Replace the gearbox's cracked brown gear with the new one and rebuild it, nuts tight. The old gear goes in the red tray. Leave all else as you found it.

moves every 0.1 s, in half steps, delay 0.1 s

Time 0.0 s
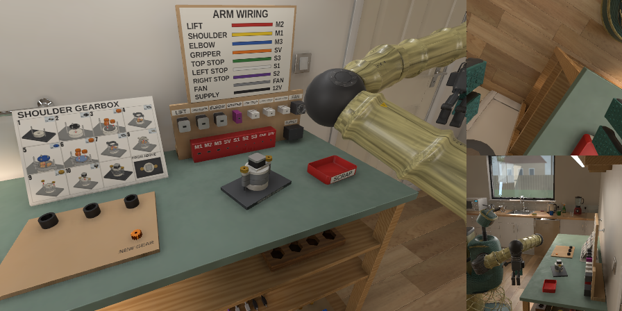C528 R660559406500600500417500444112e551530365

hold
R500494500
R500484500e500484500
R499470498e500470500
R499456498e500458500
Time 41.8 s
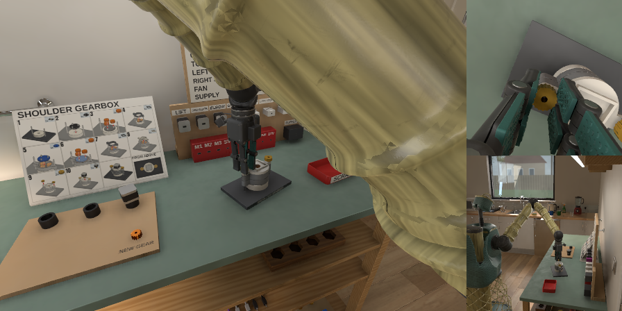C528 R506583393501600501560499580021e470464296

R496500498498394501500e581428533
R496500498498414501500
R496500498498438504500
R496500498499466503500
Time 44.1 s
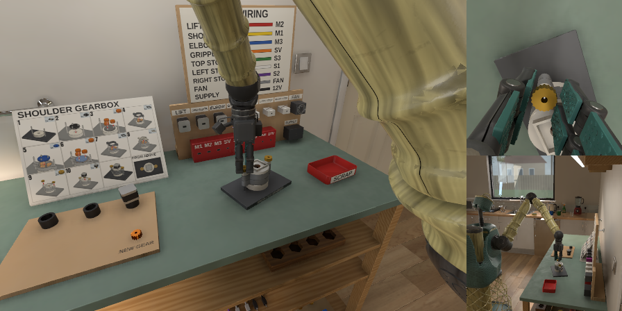C528 R505583393500600500511500599031e481454300

R503500498500608500500e430566473
R502500499500608500500
R500498500500608500500
R500498500500610500500
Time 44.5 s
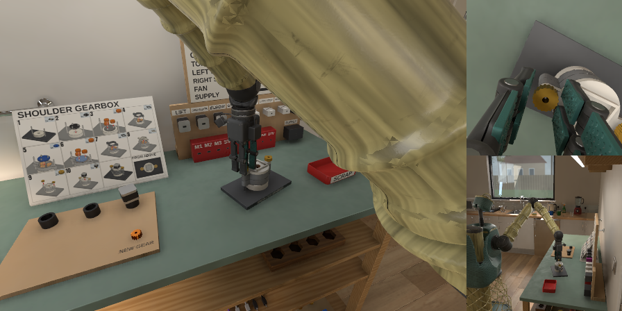C528 R506583393500600500573500568031e470465296

R500500500500610500500
R503500501500610500500
R502500499500610500500
R502500499500608500500
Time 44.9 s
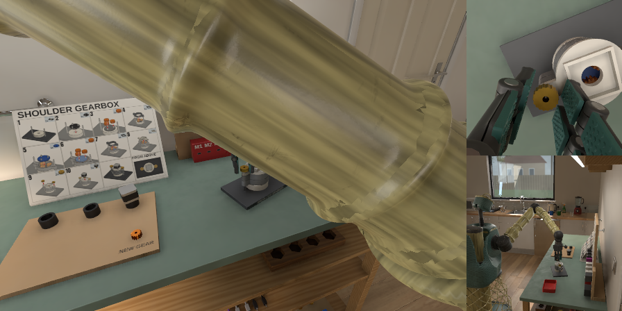C528 R505583393500600500598500482031e456484292

R502500499499606498500
R502500499499604498500
R500500500500604500500
R502500499500604500500
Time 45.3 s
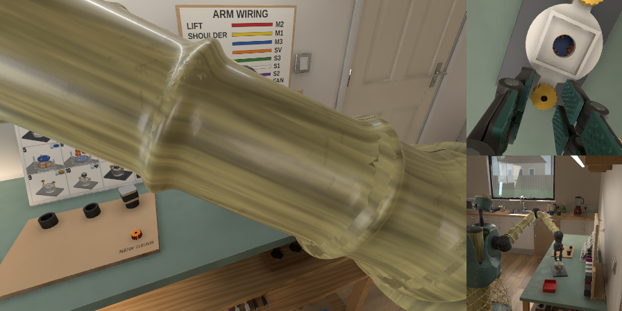C528 R505583393500600500555500417031e449498291

R502500499500606500500
R502500499500606500500
R502500499500604500500
R500498500500604500500
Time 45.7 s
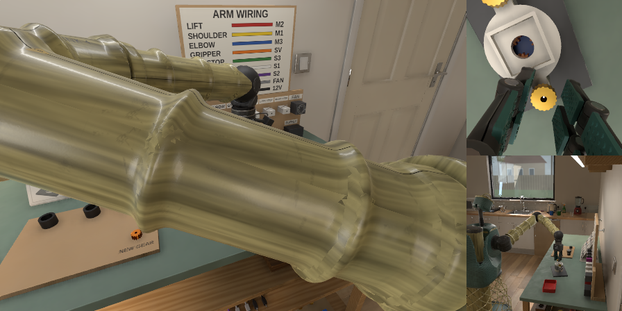C528 R505583392500600500479500402031e445509291

R500498500500604500500
R502500499500604500500
R502500499500594500500
R502500499500576500500
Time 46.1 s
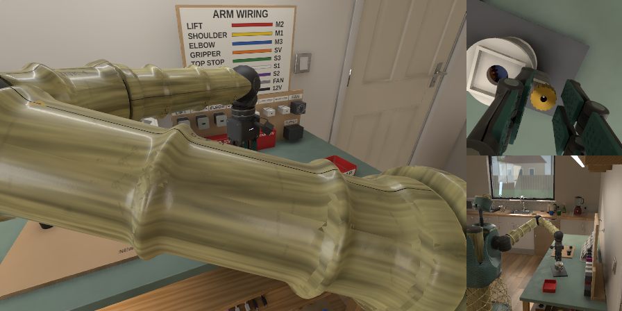C528 R505583393500600500416500446031e442518291

R502500499500536500483
R502498499500484500500
R500498500500442500500
R500498500501412502500
